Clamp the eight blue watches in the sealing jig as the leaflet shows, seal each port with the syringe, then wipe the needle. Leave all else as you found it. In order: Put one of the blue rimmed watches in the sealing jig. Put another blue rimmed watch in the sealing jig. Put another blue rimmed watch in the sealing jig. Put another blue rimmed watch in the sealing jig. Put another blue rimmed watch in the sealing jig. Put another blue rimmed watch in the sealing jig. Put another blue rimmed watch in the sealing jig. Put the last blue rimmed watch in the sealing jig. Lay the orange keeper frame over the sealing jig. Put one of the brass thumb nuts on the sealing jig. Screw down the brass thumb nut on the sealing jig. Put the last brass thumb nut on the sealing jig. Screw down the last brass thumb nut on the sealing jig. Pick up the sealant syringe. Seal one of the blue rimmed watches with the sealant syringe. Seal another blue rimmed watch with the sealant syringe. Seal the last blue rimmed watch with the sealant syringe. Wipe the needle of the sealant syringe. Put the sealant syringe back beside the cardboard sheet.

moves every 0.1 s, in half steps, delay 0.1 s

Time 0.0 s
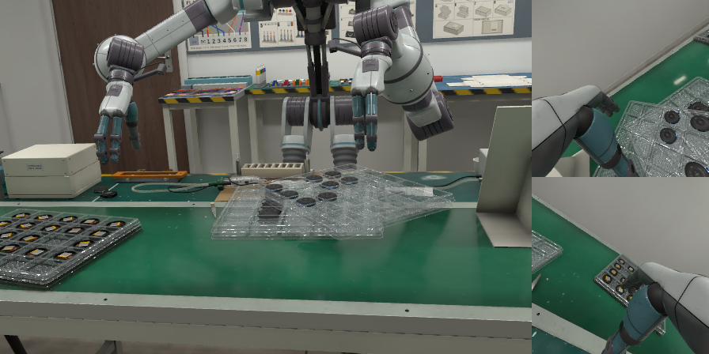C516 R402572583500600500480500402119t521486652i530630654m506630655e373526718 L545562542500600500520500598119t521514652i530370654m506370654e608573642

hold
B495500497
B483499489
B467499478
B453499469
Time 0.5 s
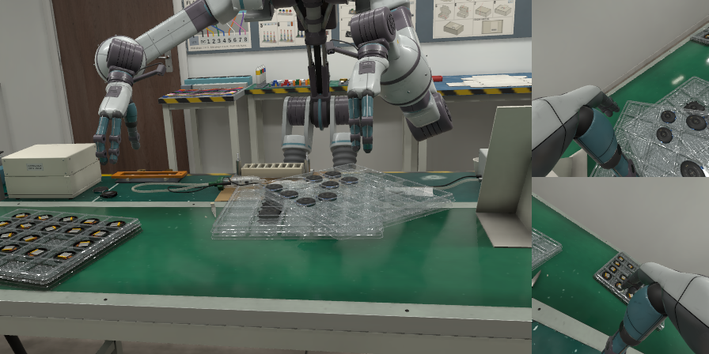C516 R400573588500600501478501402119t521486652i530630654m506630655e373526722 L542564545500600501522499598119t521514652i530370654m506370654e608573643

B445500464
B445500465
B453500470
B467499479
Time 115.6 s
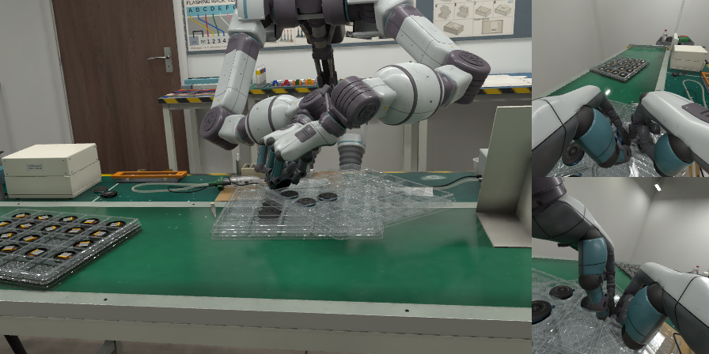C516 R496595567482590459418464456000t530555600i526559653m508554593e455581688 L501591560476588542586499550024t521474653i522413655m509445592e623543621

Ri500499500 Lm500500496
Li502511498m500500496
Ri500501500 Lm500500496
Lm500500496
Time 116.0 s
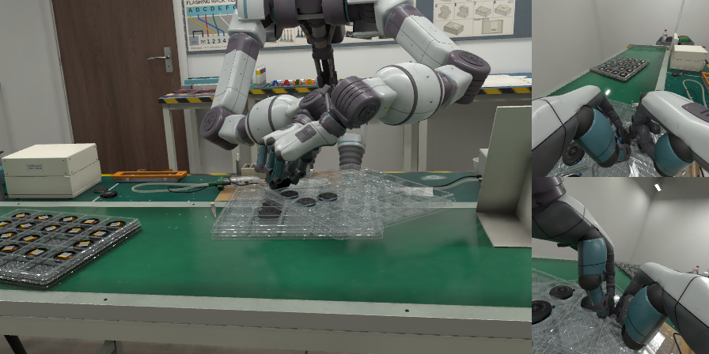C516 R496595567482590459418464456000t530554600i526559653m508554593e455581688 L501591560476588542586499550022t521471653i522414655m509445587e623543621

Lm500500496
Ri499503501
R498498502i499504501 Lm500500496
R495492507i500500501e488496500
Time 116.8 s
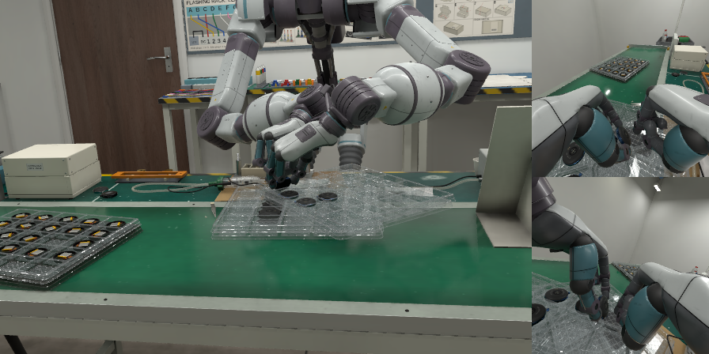C516 R494591570482590459418464456000t530554600i526559654m508554593e452581688 L501591559476588542586499550022t521471653i523414655m509445579e623543621

R462440543500460502500 L505456493500502500500
R453460549498440502500e387504593 L504444497498508500500
R443472553498422502500e390520637 L498444521492526500500
R442478557498412502500e402520655 L492458549486548501500
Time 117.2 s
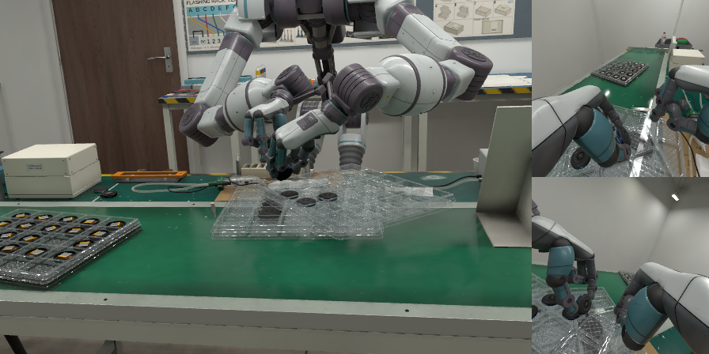C516 R488579578492589456433462436000t530554600i526559653m508554593e434579698 L502582558477588542587500548022t521471653i523414655m509444579e624540620

R444484555496416503500e408504646 L488472568482562502500
R447494552494422501500e413484624 L483486575482568502500
R451502547496428501500e417468601 L485494575482566500500
R454508544498436500500e419456580 L486496570484562501500
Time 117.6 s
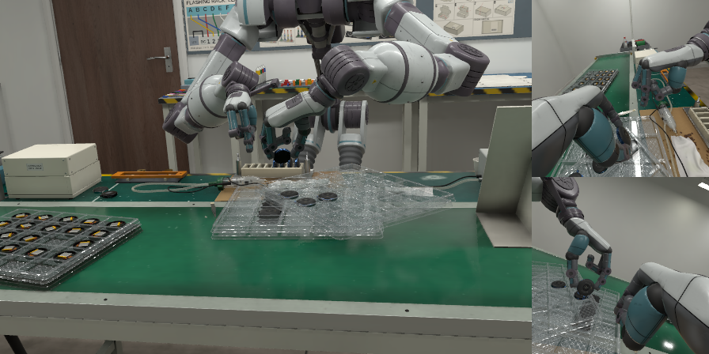C516 R478576589515589458480461410000t530554600i526559653m508554593e415580726 L500576570491593536599505511022t521471653i523414655m509444579e620538617

R458512541498442498500e406428560 L487494564486556501500
R459516541498444498500e395402546 L488496562486554501500
R457516540500448498500 L488496562486550501500
R459518537500452498500e427410521 L490498559488548500500
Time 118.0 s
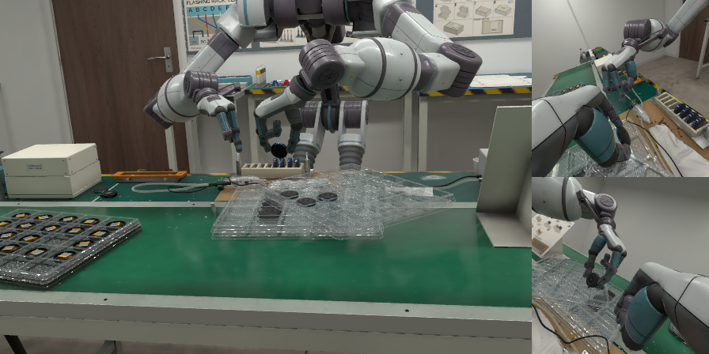C516 R470579598530589466520459411000t530554600i526559653m508554593e397567739 L498575583503597525595505470022t521471653i523414655m509444579e615538616

R460518535500454500500e462450516 L491498557490548502500
R462518532502454500500e486480509 L490498559489550504500
R464516532502454500500 L486504582488564509500
R468514531500458500500 L485510607487578515500
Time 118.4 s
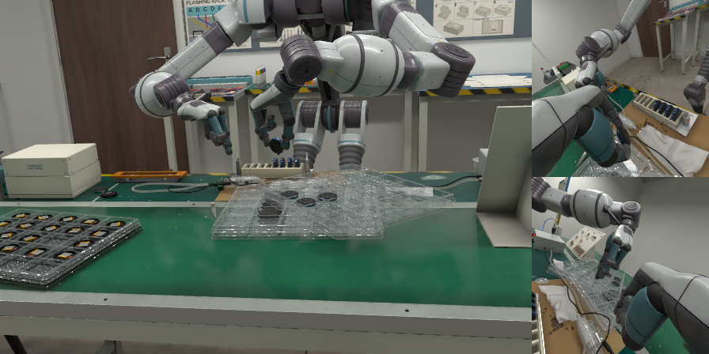C516 R463582607538590477548460422000t530554600i526559653m508554593e387555743 L497574595507599514579503439022t521471653i523414655m509444579e610537614

R480508521500472498500 L484516622490588520500e465522501
R491504508 L485518624492590522500t502489498e462522502
R500504500502496500500 L486520621492586522500e458524505
R500500498 L487522613494580520500e457524507
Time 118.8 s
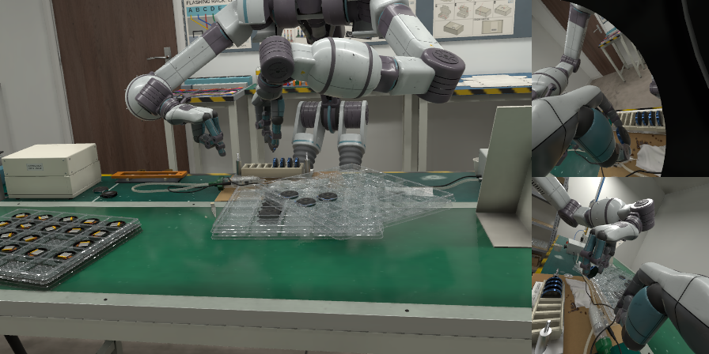C516 R458584612543589485563459434000t530554600i526559653m508554593e387555742 L493577618498600503531503405022t521471653i523414655m509444579e604541615

L489530584497562515500e465522507
L493536555498540509500
L497534525499520504500
L498524511
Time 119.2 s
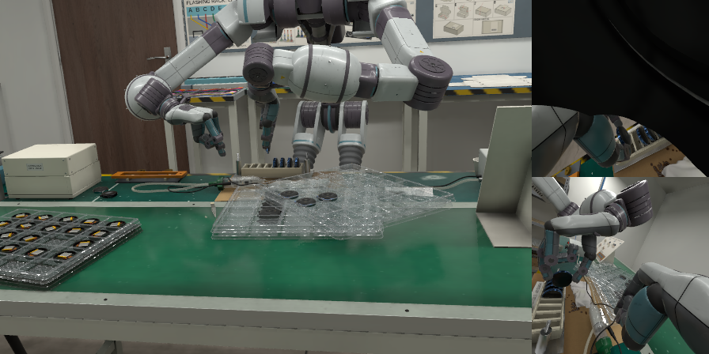C516 R458584611543589485563459434000t530554600i526559653m508554593e387555742 L491583636487599502486500401022t522472653i523414655m509444579e598546616

L500514500502500500500
hold
hold
hold
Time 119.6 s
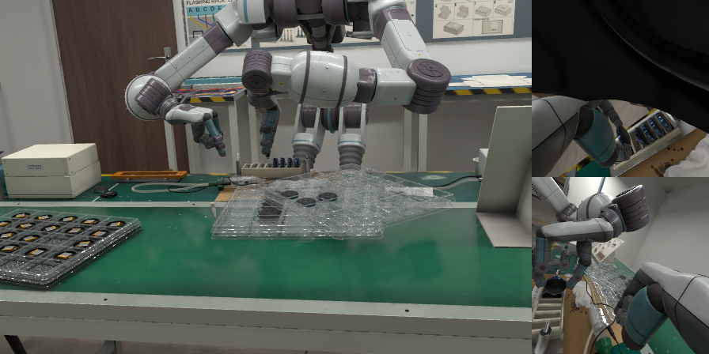C516 R458584611542589486563459434000t530554600i526559653m508554593e387555742 L491586637487599503483501401022t522472653i523414655m509444579e597548617

hold
hold
R500498502
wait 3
L500506500500500498500
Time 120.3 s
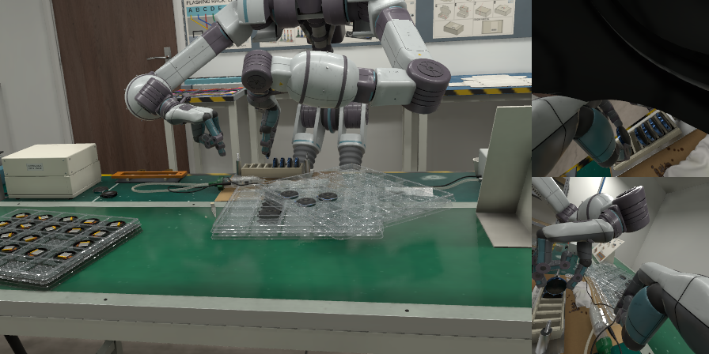C516 R458584612542589486563459434000t530554600i526559653m508554593e387555742 L491586637487599503483501401022t522472653i523414655m509444579e597548617

L498514502499500496500
L498524502499500496500
L500530502499500496500
L500532500
